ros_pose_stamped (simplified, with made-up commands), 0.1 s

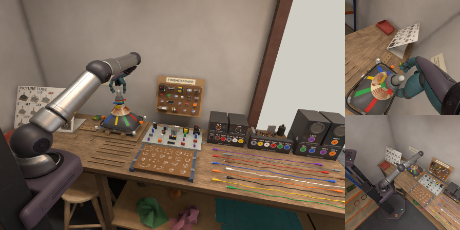R 687 2 290, 0 0 -100, -5 100 0, 57, tips 15 11 125, 23 82 125, 7 83 125, -10 40 66, -21 39 60. Base. Camera -336 -544 708, 87 16 -46, 20 -98 3
pose: {position: {x: 0.6872, y: 0.0016, z: 0.2896}, orientation: {x: 0.026, y: -1.000, z: -0.001, w: 0.001}}
gripper: {position: 0.0566}
thumb: {thumb_x: 0.0152, thumb_y: 0.0111, thumb_z: 0.1245}
index: {index_x: 0.0235, index_y: 0.0824, index_z: 0.1252}
middle: {middle_x: 0.0066, middle_y: 0.0830, middle_z: 0.1249}
ring: {ring_x: -0.0099, ring_y: 0.0403, ring_z: 0.0662}
little: {little_x: -0.0214, little_y: 0.0389, little_z: 0.0597}
base: {forward: 0.0000, left: 0.0000, turn_left: 0.000}

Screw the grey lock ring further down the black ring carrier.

pose: {position: {x: 0.6873, y: 0.0009, z: 0.2670}, orientation: {x: 0.026, y: -1.000, z: -0.001, w: 0.000}}
gripper: {position: 0.0567}
thumb: {thumb_x: 0.0154, thumb_y: 0.0108, thumb_z: 0.1245}
middle: {middle_x: 0.0066, middle_y: 0.0831, middle_z: 0.1249}
ring: {ring_x: -0.0099, ring_y: 0.0403, ring_z: 0.0663}
little: {little_x: -0.0211, little_y: 0.0389, little_z: 0.0602}
base: {forward: 0.0000, left: -0.0001, turn_left: 0.000}
